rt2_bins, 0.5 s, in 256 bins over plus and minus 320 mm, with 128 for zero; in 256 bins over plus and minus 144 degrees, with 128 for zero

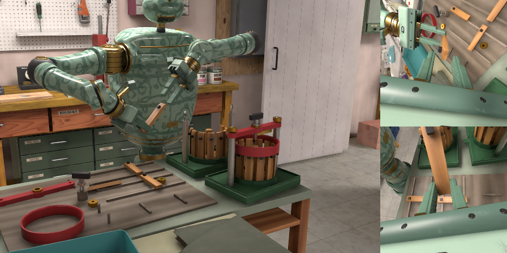R 428 -326 218, -7 79 -60, 100 9 0, 24. L 420 -222 303, 6 -73 -68, -6 68 -73, 32. Base. Camera 1511 -1031 570, -74 62 -26, 64 77 1

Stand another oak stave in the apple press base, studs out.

0 128 128 128 128 128 128 255 129 123 122 128 128 128 202 128 128 128
